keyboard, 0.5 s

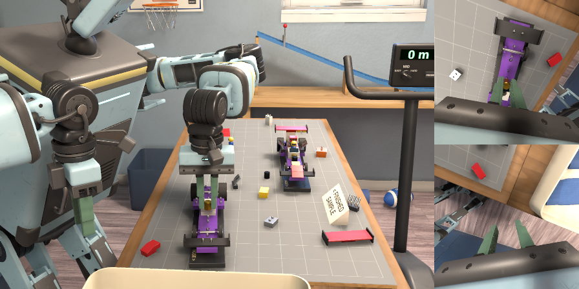R -233 385 685, 0 100 0, 51 0 -86, 38. L -26 439 860, 0 100 -1, -100 0 0, 14. Base. Camera 528, 0 34 94, 100 1 0

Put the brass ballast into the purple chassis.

L> f10 x14
